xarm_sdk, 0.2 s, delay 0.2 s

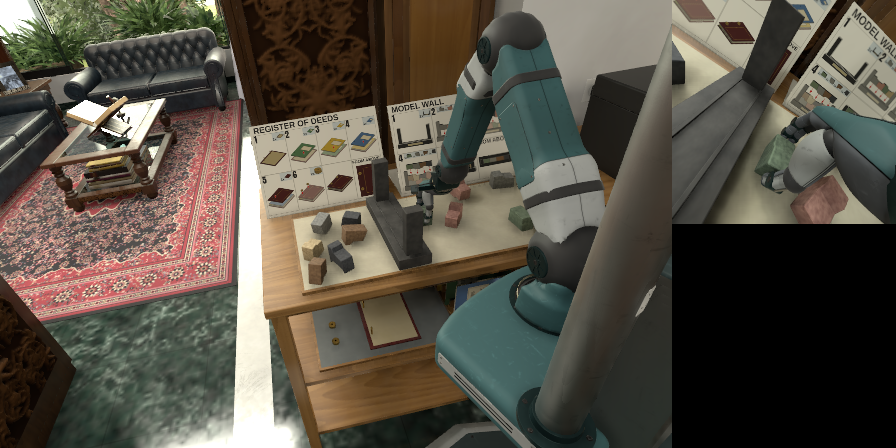R 559 -169 44, 5 10 -99, 87 -49 0, 47, tips 15 13 124, 23 75 125, 7 76 125. Base. Camera -159 495 733, 72 -37 -59, -52 -85 -11
arm.set_servo_cartesian([558.6, -169.0, 44.3, -179.9, -6.2, 60.8])
arm.set_gripper_position(418)
arm.move_thumb(15.4, 13.0, 124.3)
arm.move_index(23.5, 74.8, 125.5)
arm.move_middle(6.7, 75.9, 125.0)
base.move(0.0, 0.0, 0.0)

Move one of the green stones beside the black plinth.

arm.set_servo_cartesian([558.5, -170.0, 42.6, -180.1, -6.1, 60.8])
arm.set_gripper_position(289)
arm.move_thumb(14.9, 17.0, 124.3)
arm.move_index(24.1, 72.7, 125.6)
arm.move_middle(6.0, 73.9, 125.5)
base.move(0.1, 0.0, 0.0)
